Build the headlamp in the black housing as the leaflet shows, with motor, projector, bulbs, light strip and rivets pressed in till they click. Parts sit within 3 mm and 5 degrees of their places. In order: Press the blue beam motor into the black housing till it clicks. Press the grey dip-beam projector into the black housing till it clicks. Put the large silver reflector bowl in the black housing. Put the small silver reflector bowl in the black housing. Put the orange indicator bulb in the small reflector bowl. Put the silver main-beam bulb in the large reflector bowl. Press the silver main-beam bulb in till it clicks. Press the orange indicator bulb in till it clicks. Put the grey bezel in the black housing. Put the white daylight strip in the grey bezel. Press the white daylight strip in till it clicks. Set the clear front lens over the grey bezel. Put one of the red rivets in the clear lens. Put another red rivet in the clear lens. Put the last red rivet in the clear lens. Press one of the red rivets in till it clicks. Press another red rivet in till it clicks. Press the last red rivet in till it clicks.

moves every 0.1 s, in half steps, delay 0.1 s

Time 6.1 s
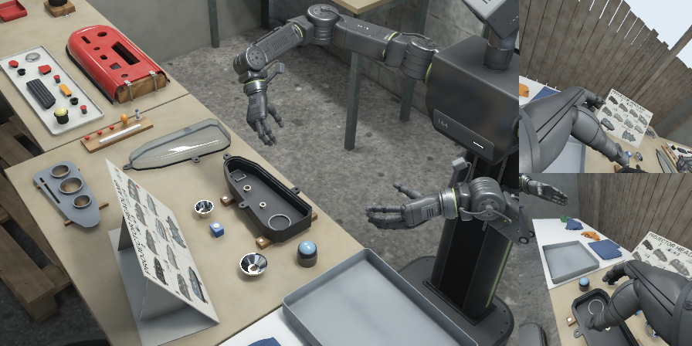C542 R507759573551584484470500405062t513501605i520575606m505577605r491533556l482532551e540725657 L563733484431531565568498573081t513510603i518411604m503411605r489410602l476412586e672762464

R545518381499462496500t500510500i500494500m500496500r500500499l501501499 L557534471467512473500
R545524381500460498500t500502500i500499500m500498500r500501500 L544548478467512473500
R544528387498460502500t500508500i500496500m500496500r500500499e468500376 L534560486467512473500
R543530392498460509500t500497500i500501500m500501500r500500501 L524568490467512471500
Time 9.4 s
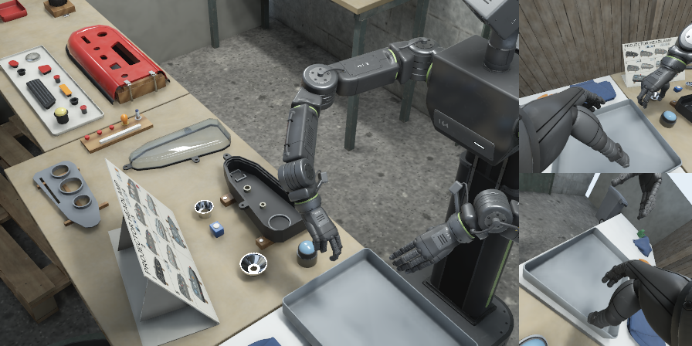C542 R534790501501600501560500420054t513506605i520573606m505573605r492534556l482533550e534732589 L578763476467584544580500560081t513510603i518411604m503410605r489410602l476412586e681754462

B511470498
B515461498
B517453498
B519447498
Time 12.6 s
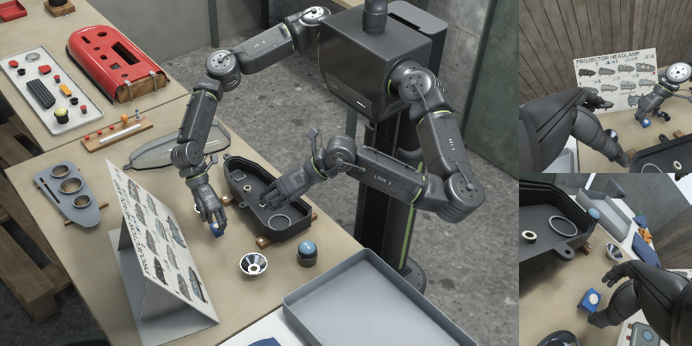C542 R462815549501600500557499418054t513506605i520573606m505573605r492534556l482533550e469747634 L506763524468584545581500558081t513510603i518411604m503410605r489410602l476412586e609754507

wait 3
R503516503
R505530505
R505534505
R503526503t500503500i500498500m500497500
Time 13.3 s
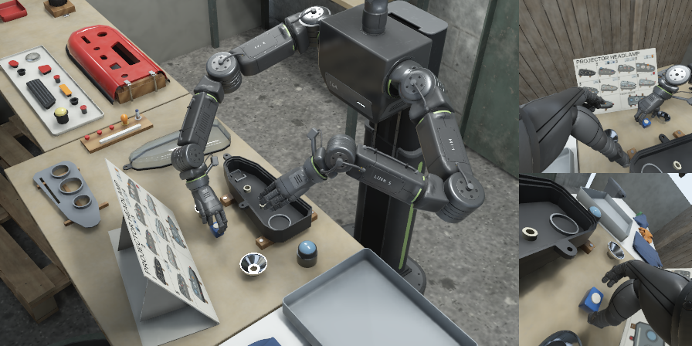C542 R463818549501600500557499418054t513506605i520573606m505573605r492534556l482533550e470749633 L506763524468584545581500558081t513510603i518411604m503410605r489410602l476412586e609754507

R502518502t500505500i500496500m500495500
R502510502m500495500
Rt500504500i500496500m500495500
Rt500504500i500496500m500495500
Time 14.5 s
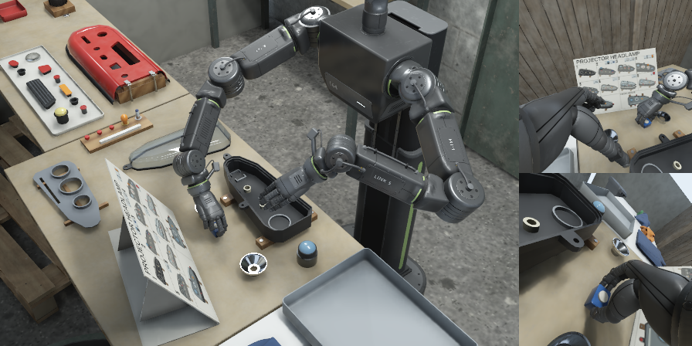C542 R463822549501600500557499418034t513513605i520560606m505561606r492533556l482533550e471752632 L506763524468584545581500558081t513510603i518411604m503410605r489410602l476412586e609754507

Rt505543480i498479492m499479490
Rr500500497l500500498
Rt505542480i498477492m499478490l501500498
Rr500500498
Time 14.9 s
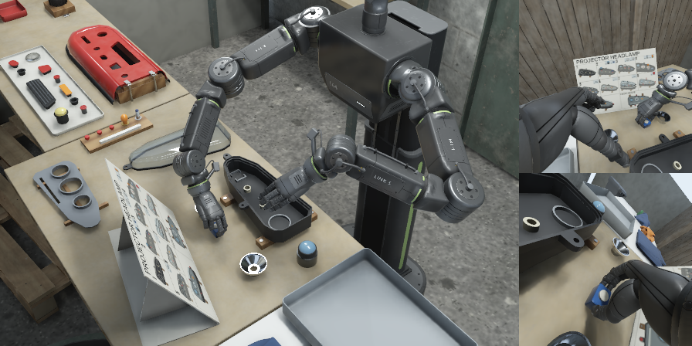C542 R463822549501600500557499418030t513518604i520560605m505560605r492533553l482533548e471752632 L506763524468584545581500558081t513510603i518411604m503410605r489410602l476412586e609754507

Rr500500498l500500498
hold
Rr500500498l500500498
R501494504
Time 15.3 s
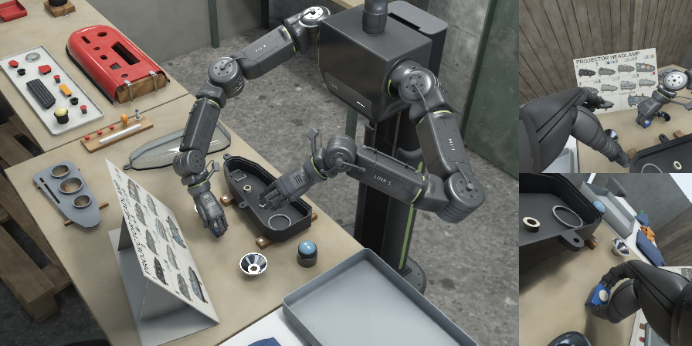C542 R463822549501600500557499418029t512517604i522559605m507560605r492533551l482533545e471752632 L506763524468584545581500558081t513510603i518411604m503410605r489410602l476412586e609754507

R501472506
R502446510t507542479r500501498l500501499e481462517
R505418523
R512404542
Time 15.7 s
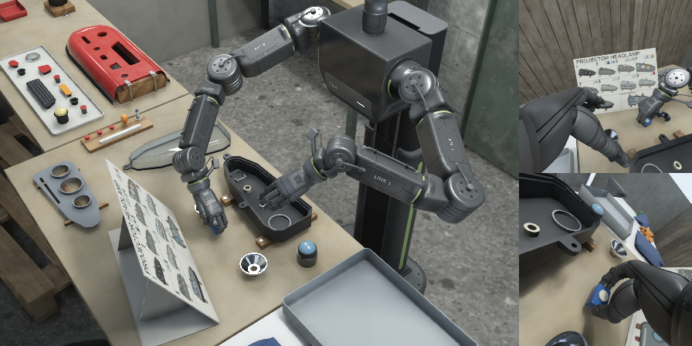C542 R463818550500600500557499418029t512517604i522559605m507560605r492533549l482534544e469749634 L506763524468584545581499558081t513510603i518411604m503410605r489410602l476412586e609754507

R520408569
R525424593500498500500
R529446610e476450610
R531464620e485460614
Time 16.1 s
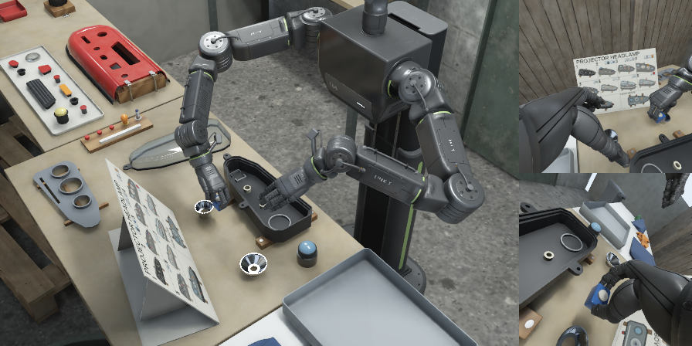C542 R466803560500600499557500418029t513517604i522559605m507560605r492534548l482534543e463737648 L506763524468584545581500558081t513510603i518411604m503410605r489410602l476412586e609754506

R534480623e494472618
R535494625e502482616
R534506623502498498500
R533516620t507542480r500501499l500501499
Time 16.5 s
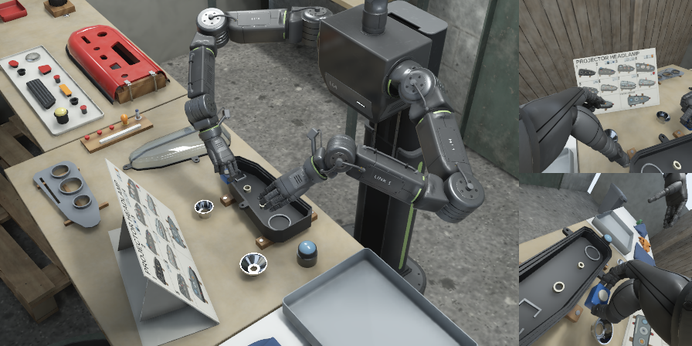C542 R471798581499600499557499418029t513517604i522559605m507560605r492534548l482534543e461731670 L506763524468584545581500558081t513510603i518411604m503410605r489410602l476412586e609754507

R529530600
R521544573
R514554542
R506556517t505542479m497479491r499501500
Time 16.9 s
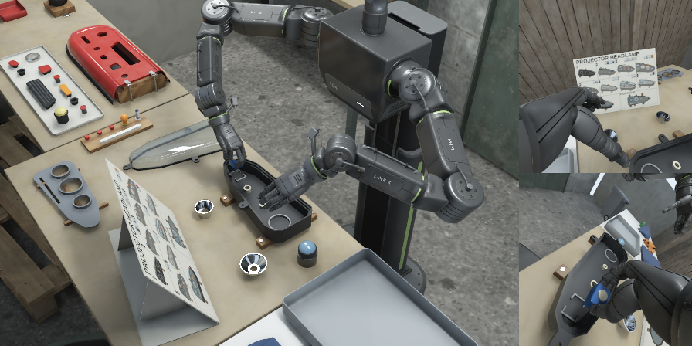C542 R476803600500600499558499419029t515517605i522559605m507559605r492535547l482535543e464733686 L506763524468584544581500558081t513510603i518411604m503410605r489410602l476412586e609754506

R503546505
R502532502
R502516502e497504488
R502508502
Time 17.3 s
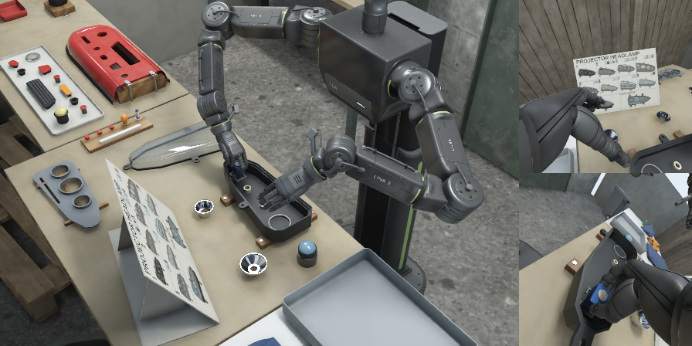C542 R476812602501600500558499419029t516517605i522559605m506559605r491536547l482535542e464737686 L506763524469584545581499558081t513510603i518411604m503410605r489410602l476412586e609754506

hold
hold
R500500502
hold
hold
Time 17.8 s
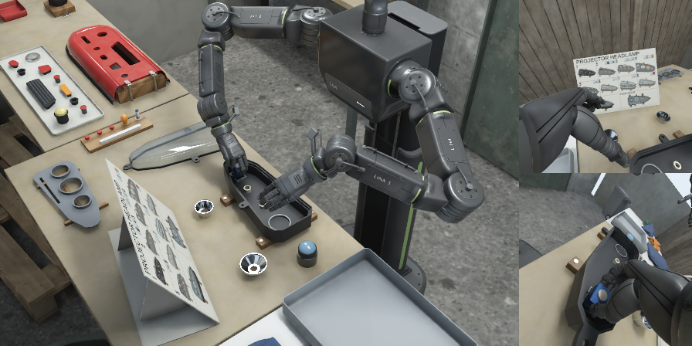C542 R476813602500600500558499419029t517517605i522559605m506559605r491536547l482535542e464736686 L506763524468584544581500558081t513510603i518411604m503410605r489410602l476412586e609754506

hold
Rt502542479
R502498500
R504500499
hold
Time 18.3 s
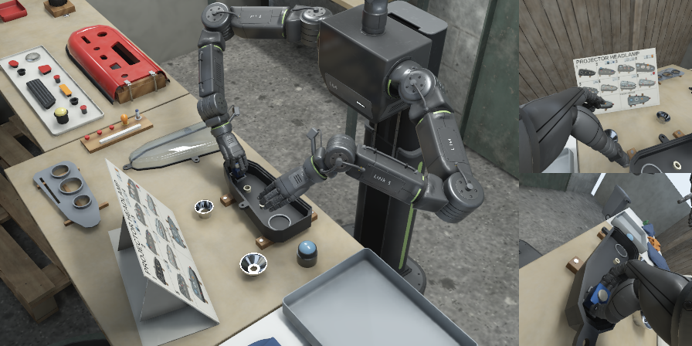C542 R477813602500600500558499419029t515517604i522559605m506559605r491536547l482535542e464736686 L506763524468584544581500558081t513510603i518411604m503410605r489410602l476412586e609754506

hold
R502498500
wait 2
R500498500498494502500
R500500500499492504500
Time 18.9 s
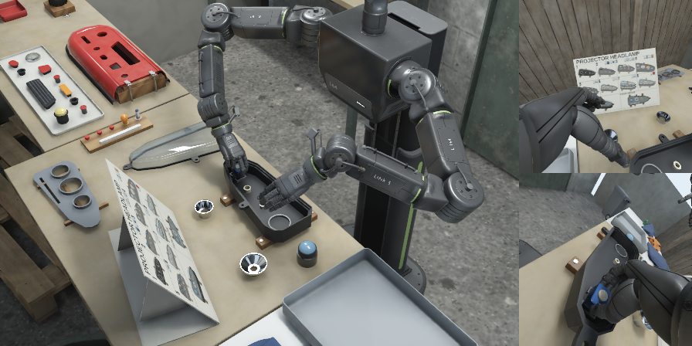C542 R477813601500600500558500419029t515517604i522559605m506559605r491536547l482535542e464737685 L506763524468584544581500558081t513510603i518411604m503410605r489410602l476412586e609754506

R500502500
R500502500500496502500
R500504502
R502506502
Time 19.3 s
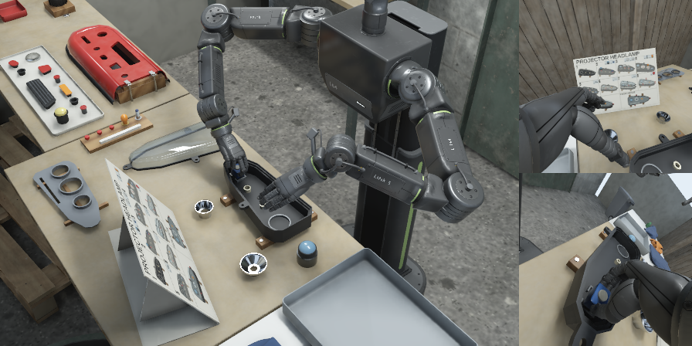C542 R476814601499600499561500421029t515517604i522559605m506559605r491536547l482535542e464737685 L506763524468584544581500558081t513510603i518411604m503410605r489410602l476412586e609754506

R502510502
R502510502
R500510502
R500510502
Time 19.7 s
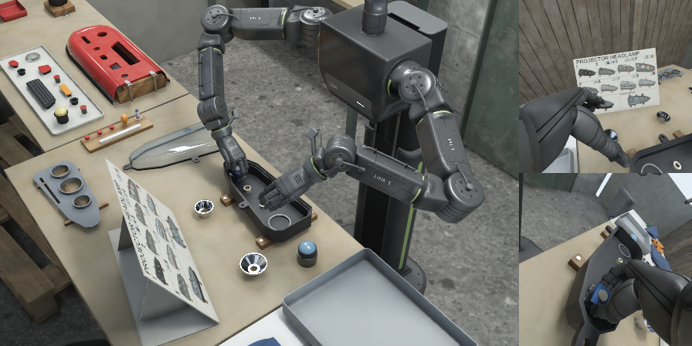C542 R476816601499600499562500421029t515517604i522559605m506559605r491536547l482535542e464738684 L506763524468584544581500558081t513510603i518411604m503410605r489410602l476412586e609754506

R502514500
R502520500
R502526502
R500530502
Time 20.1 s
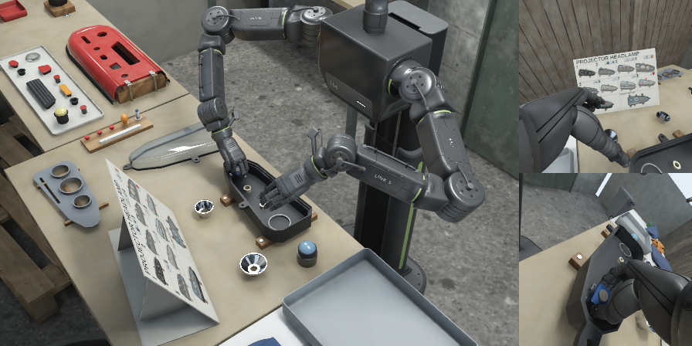C542 R476817601498600499561500421029t515516604i521558605m506558605r491536547l482535542e464739683 L507763524468584544581500558081t513510603i518411604m503410605r489410602l476412586e609754507

hold
R500528502
hold
hold
R498526502
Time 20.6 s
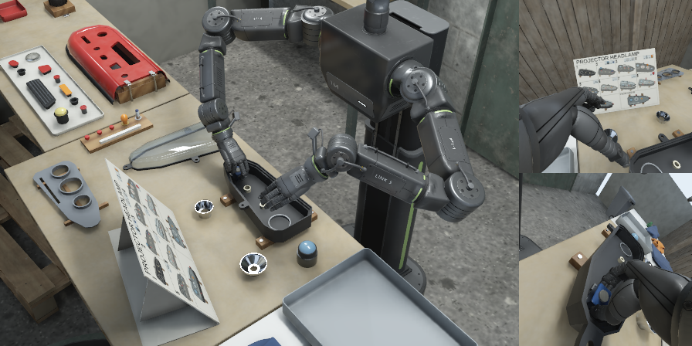C542 R477817601498600499561501421029t515515604i521557605m506557604r491536547l482535542e463739683 L507763524468584544581500558081t513510603i518411604m503410605r489410602l476412586e609754507

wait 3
Li501500500r500507501l500501501
Lm501500500r500532497l501517506
Li502500500m502500500r501553476l505544499
Lr502548460l506553476
Lr502526458l504537460
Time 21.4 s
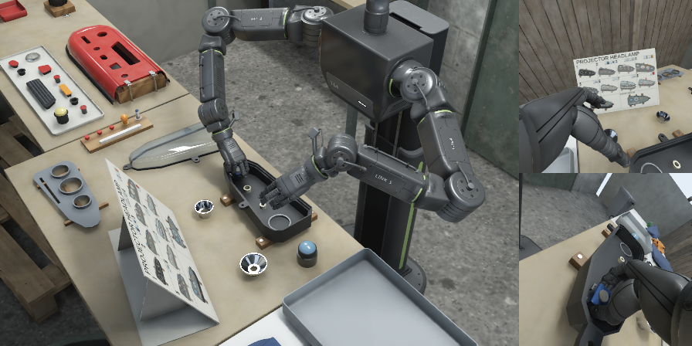C542 R477817601498600499562501421029t515515604i521557604m506557604r491536547l482535542e463739683 L507763524468584544581500558081t513510603i519411604m504411605r490441599l478430592e609754507

Lr501506474
Lr500500492l500500484
Lr500499496l500499495
R500522502
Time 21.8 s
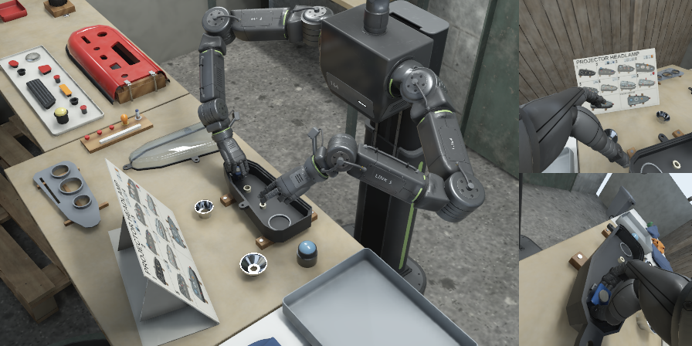C542 R477817601498600499562501421029t515515604i521557605m506557604r491536547l482535542e463739683 L507763524468584544581500558081t513511603i520411604m505411605r492467558l482467553e609754507

R500512502500500500500 Lr500500498
R500506502
R502502502
R502502502498500500500t501524494i498489498m499490497
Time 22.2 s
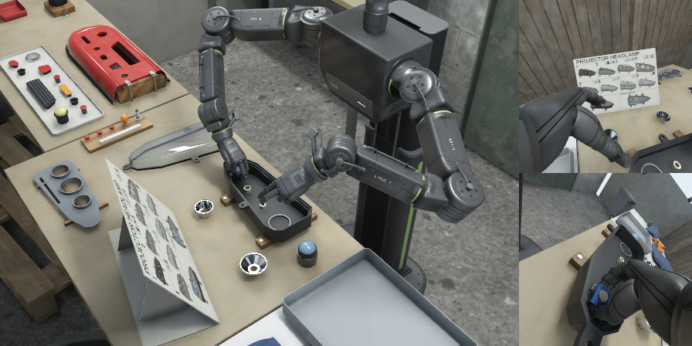C542 R477817601498600500562501421029t515515604i521558605m506557604r491536547l482535542e463739683 L506763524468584544581500558081t513511603i520411604m505411605r491466556l482467551e609754506

R502502500t500499500i500499500m500499500
Ri500501500m500501500
Rt500499500i500501500
Rt500500499i500502500m500502500
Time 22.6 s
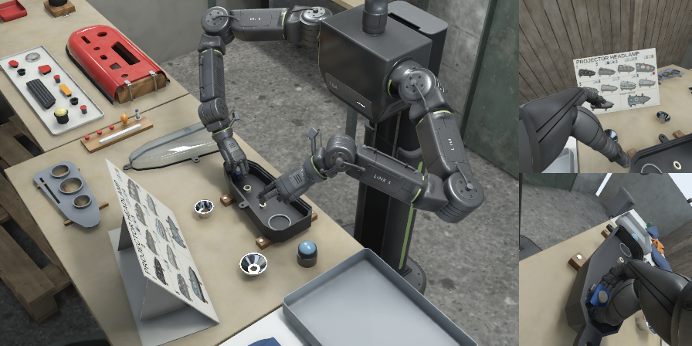C542 R477817601498600499562500421034t515512604i521559605m506558604r491536547l482535542e464739684 L506763524468584544581500558081t513511603i520411604m505411605r491466556l482467551e609754506

Rt500499500i500503500m500503500
Rt498495499i500507500m500507500r500500502l500499503
Rt497496500i499505500r500499503
Rt496498500i499504500r500499506l501498505
Rr500499505l500499502
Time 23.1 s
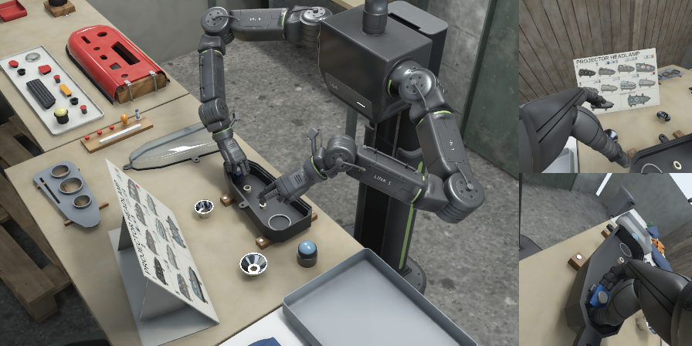C542 R477817600498600499562501421040t515511604i521564605m506564604r491535549l481535544e463739683 L506763524468584545581500558081t513511603i520411604m505411605r491466556l482467551e609754506

R499490504t496500500i499501500m500501500e498488502 L511500502498504500500t500495501i500507501m500505500
R499468504t496500500m499501501l500500501 L527502500498508498500
R498446502t496500500r500500502 L547518498495516497500t500496501m500505500
R502430502502502498500t500501500 L565544497495524497500t500497501i500501500m500501500
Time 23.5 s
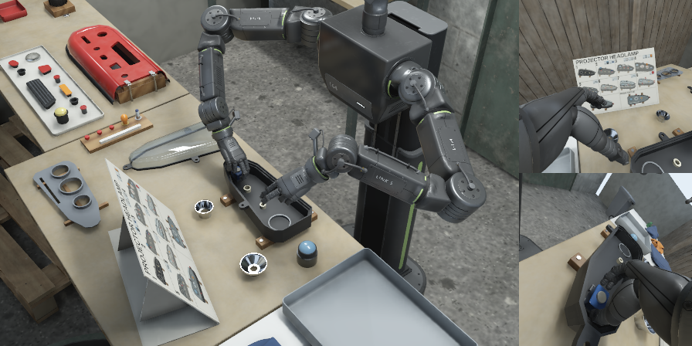C542 R476815601498600499561501421042t512511604i520566605m506566605r491534553l481533547e463737684 L508763523469584544582500557079t513507604i520417605m505414605r491466556l482467551e611754506

R502420500506508492500l501500501 L569572497493530495500t500489502i500504501m500504501r500500499l501500499
R502406498511516485500t502501500l500500501 L560592494491532496500t500497500i500501500m500502500
R497402495513522477500l500500501e501464504 L546606496488534494500t500493501i500504500m500504500
R494404491516524472500l500500501e499462496 L532612497487536495500t500485501i500508501m500509500r500500498l500500498
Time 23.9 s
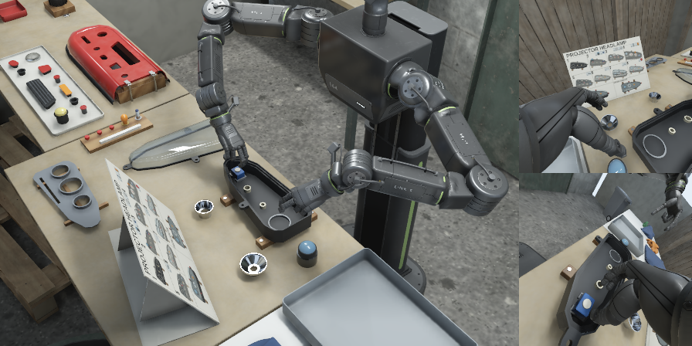C542 R477801601502600502558501418042t512512604i520566605m505567605r491534555l482533548e464732687 L519774523479587545591500542068t513499606i520420606m505418606r491467555l482467550e624750509

R493410489516526470500e498468492 L523614501487534495500t500503499i500498500m500500499r500500501l500501500
R493412485516526470500e498474490 L515612503485530497500m500498500r500500501
R494414481514528470500l501500501e498472484 L511598502487524497500l500500501
R490414476510530471500 L507576503489518498500
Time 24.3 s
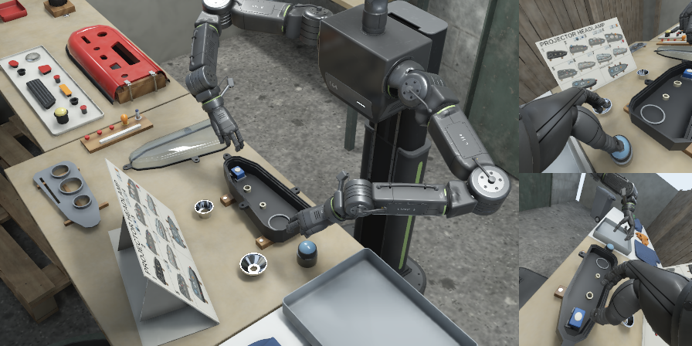C542 R476784599520597510544500410042t512512604i520566605m505567605r491534555l482533549e464726686 L524795522491591541597500522065t513498605i520421606m505420605r491467555l482467549e626753511

R488416466508532473500 L504554501494512499500
R485416454506532474500 L502532502
R482426440505534476500 L502520502498504498500
R479438425503534477500 L500510502
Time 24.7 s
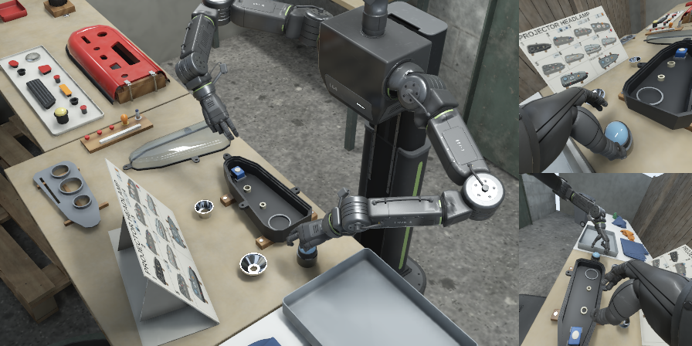C542 R474768593539592510526500403042t512512604i520566605m505567605r491534555l482533550e464721683 L525806522495592538599500514072t513503604i520419606m505418605r491467556l482467550e625758512

R480458422502530481500e490484439 L500506502
R482480430501524485500e491492445
R489498451500516490500e495498458
R494510473499510494500
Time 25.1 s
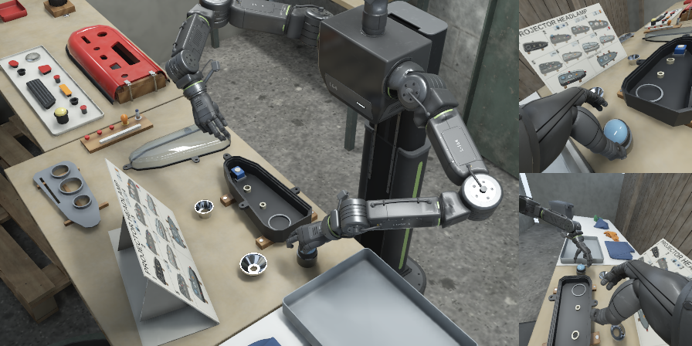C542 R471760579551586504508500400042t512512604i520566605m505567605r491534555l482533550e462718673 L525808522496593537599500513072t513503604i520419606m505418605r491467556l482467550e624759512

R498512490499506496500
R500510498
hold
hold
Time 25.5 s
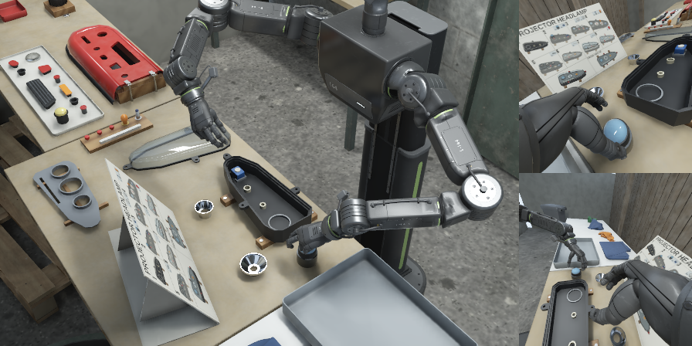C542 R470761575554584501503500400042t512512604i520566605m505567605r491534555l482533550e462719670 L525808522496593537599500513072t513503604i520419606m505418605r491467556l482467550e624759512

hold
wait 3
L503512503
L505528505498500502500
L505536505
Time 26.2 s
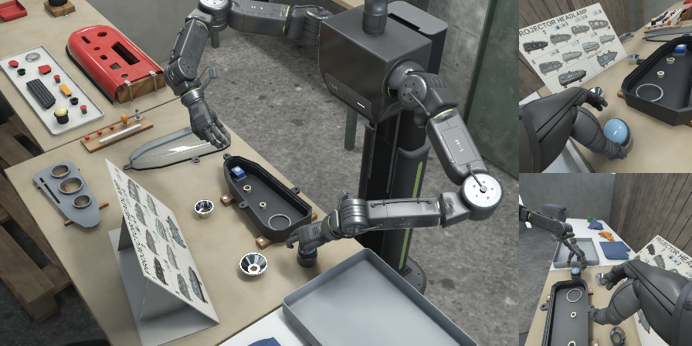C542 R470762575554584501502499400042t512512604i520566605m505567605r491534555l482533550e462719670 L525809522496593537599500513072t513503604i520419606m505418605r491467556l482467550e624759512

L503534503
L501526504
L500518502t500497500i500501500m500502500
L500510502t500494500i500504500m500505500
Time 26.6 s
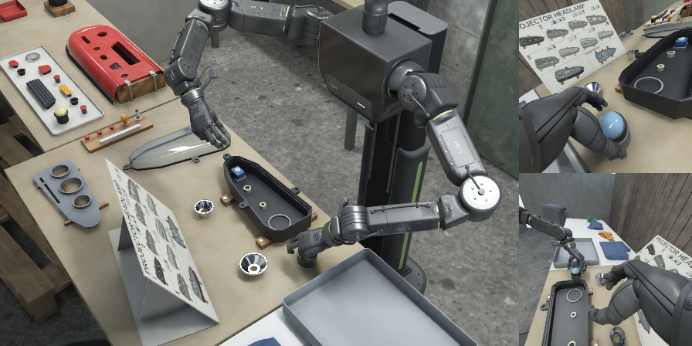C542 R470762575554584501502499400042t512512604i520566605m505567605r491534555l482533550e462719670 L525815523495593537599501513072t513503604i520419606m505418605r491467556l482467550e624761513

L502506502
Lt500495500i500503500m500505500
Lt500495500i500503500m500505500
Lt500495500i500503500m500505500
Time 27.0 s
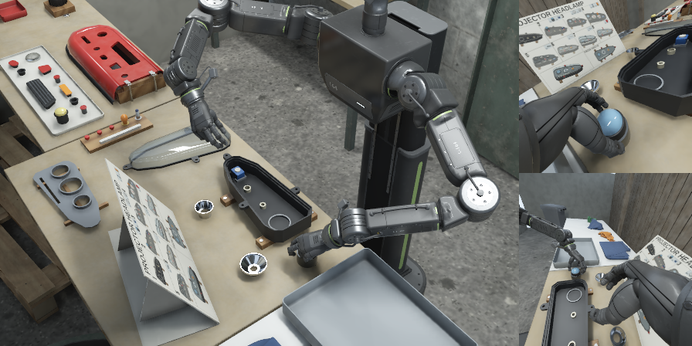C542 R470762575554584501502499400042t512512604i520566605m505567605r491534555l482533550e462719670 L526817523495593537599501513062t513497604i520422606m505423605r491467556l482467550e624762513

Lt500495500i500503500m500505500
Lt500495500i500503500m500505500
L500498502t500495500i500503500m500505500
Lt500496500i500503500m500505500
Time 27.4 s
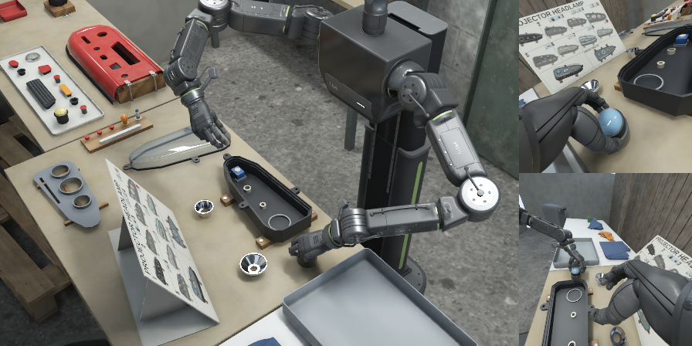C542 R470762575554584501502499400042t512512604i520566605m505567605r491534555l482533550e462719670 L526817523495593537599501513051t513491604i520426606m505429605r491467556l482467550e624762513

Lt500501500i500503500m500505500
Li500503500m500500499
Li500504500
Li500504500m500499500
Li500504500
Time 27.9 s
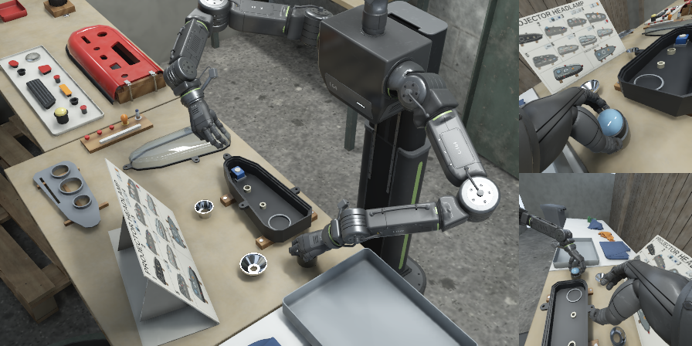C542 R470762575554584501502499400042t512512604i520566605m505567605r491534555l482533550e462719670 L525817523495593537599501513048t513492604i520431606m505432605r491467556l482467550e624762513

Li500505499
Lt500492499i500503499m500504499
Lt501474495i499511498m500512497r500500498l501500498
Lt503459487i499518496m500519494
Lt504457485i498522495m500520493r500500497
Lt505457484i498524494m499523492l501500498
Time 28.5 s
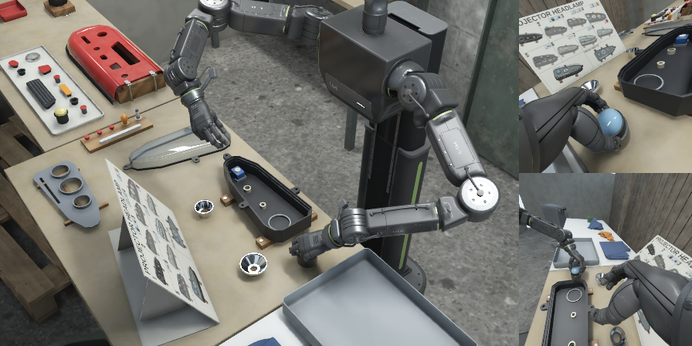C542 R470762575554584501502499400042t512512604i520566605m505567605r491534555l482533550e462719670 L526817523495593537599501513043t513488604i520434605m505433605r491467554l482467549e624762513

Lt505457483i497525494r500500498
L500486502t504460485i498523494m499522493r500500498l500500498
L500466502500502500500t503467490i498518496m500517495r500500498l500500498
L497436507500504500500t503468491m500516496r500500498
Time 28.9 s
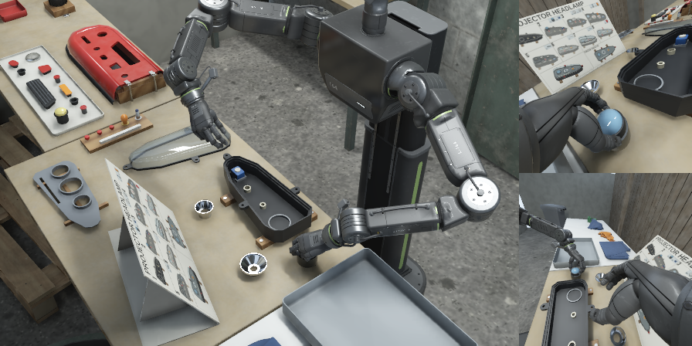C542 R470762575554584501502499400042t512512604i520566605m505567605r491534555l482533550e462719670 L526816523495593537599501513041t513488604i520434605m505434605r492467552l483467547e624762513

L493410516500508500500r500500498l500500498
L481402533500512500500t504464488i498520495m500518494r500500498
L469406552500514500500t504460485i498522494m500520493r500499498l500499498
L457426571500514500500t505456482i498524493m500522492
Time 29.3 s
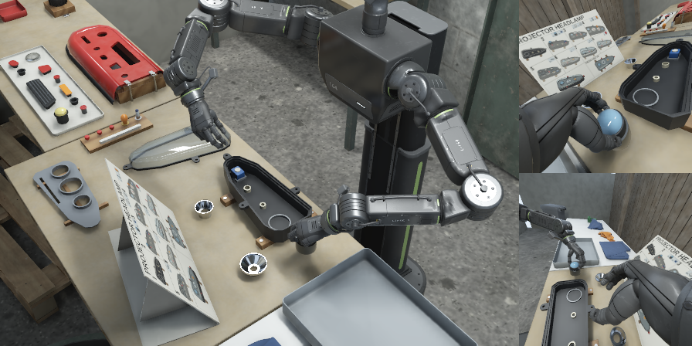C542 R470762575554584501502499400042t512512604i520566605m505567605r491534555l482533550e462719670 L524803525496593537600501509042t513488604i520434605m505434605r492467550l482467544e623758511

L446450586500516500500
L441478593500516500500r500499499l500499499
L440502596500514500500
L451524583500510500500
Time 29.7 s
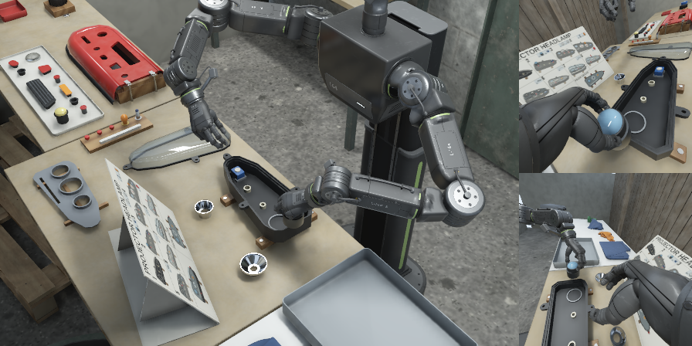C542 R470762575554584501502499400042t512512604i520566605m505567605r491534555l482533550e462719670 L515793539500593537600500499041t513488604i521435605m506434605r492466548l482466543e611763510

L466542559500508502500
L483552533r500499499
L495552513e494518512
L501544504
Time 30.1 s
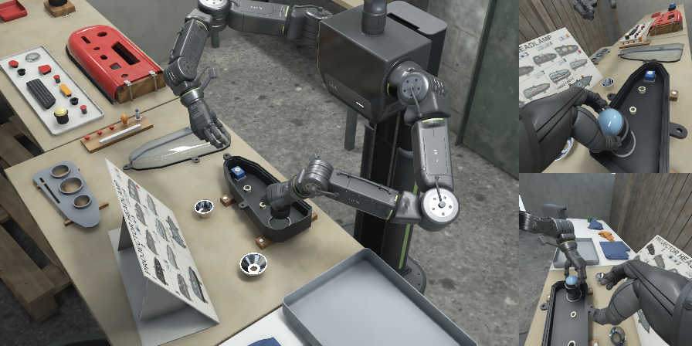C542 R470762575554584501502499400042t512512604i520566605m505567605r491534555l482533550e462719670 L507799550502593537600500493041t513488604i521435605m506434605r492465547l482465543e602771514

L502532500
L502520502500500500500
L502510500
L502504502
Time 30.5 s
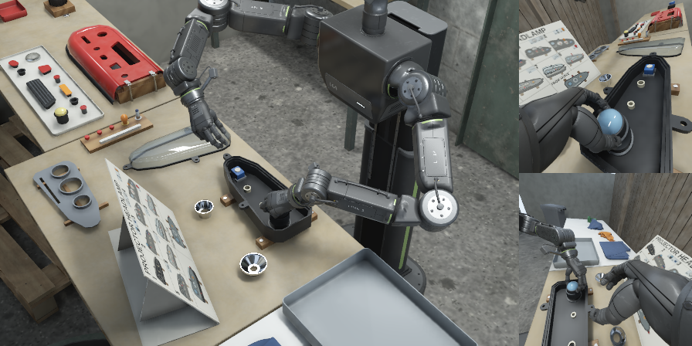C542 R470762575554584501502499400042t512512604i520566605m505567605r491534555l482533550e462719670 L507806551502593537600501493041t513488604i521435605m506434605r492465547l482465542e602773515

hold
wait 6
L502498500
Lt506456482r499499500
hold
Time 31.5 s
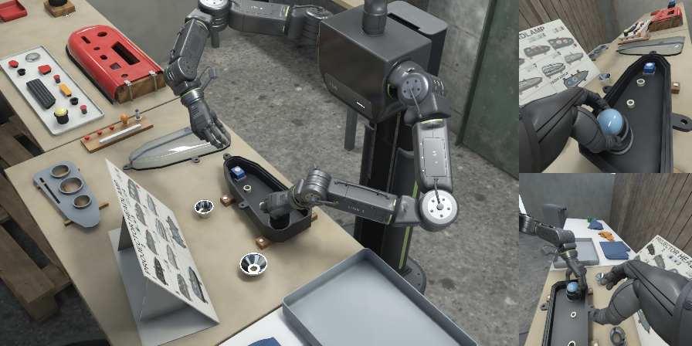C542 R470762575554584501502499400042t512512604i520566605m505567605r491534555l482533550e462719670 L507807551502593537600500493041t513488604i521435605m506434605r492465547l482465542e602773515

hold
L502498502496500501500
L502500502492500500500
L502502502
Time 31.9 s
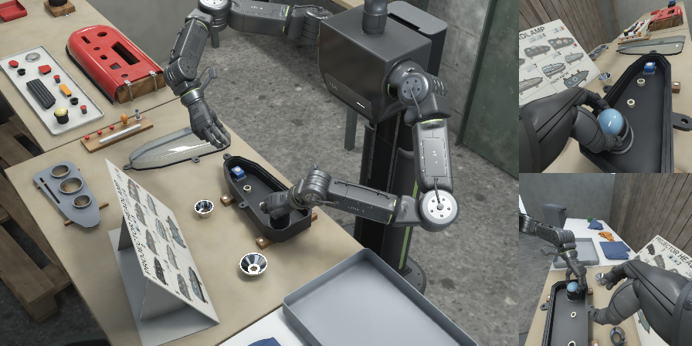C542 R470762575554584501502499400042t512512604i520566605m505567605r491534555l482533550e462719670 L507807550502593536600501493041t514488605i521435605m506434605r491464547l482465542e602773515

L500504502
L500504502498500500500
L502506500
L502508500
